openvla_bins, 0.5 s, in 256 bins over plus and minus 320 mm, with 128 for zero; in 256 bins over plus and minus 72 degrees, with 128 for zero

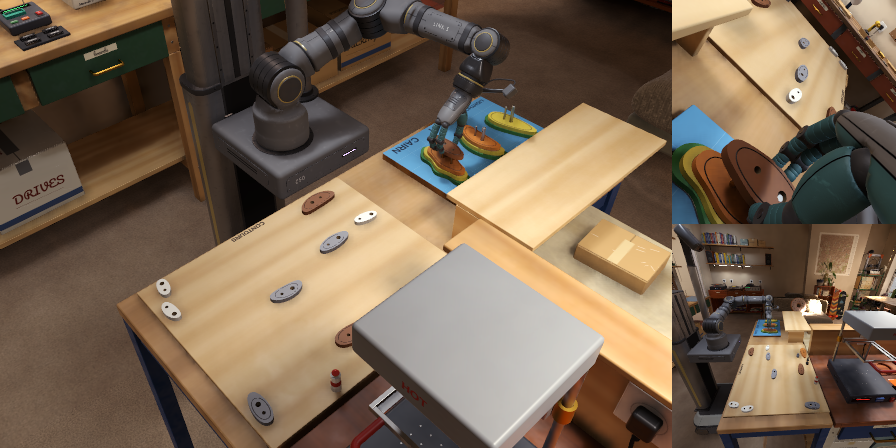R 240 -171 1377, 2 73 68, -80 42 -43, 31, tips 14 18 104, 18 62 105, 3 60 105. Base. Camera 916, -2 -73 -69

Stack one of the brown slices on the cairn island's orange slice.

128 132 131 128 128 128 50 128 128 128 128 128 128 128 128 128 128 128 128
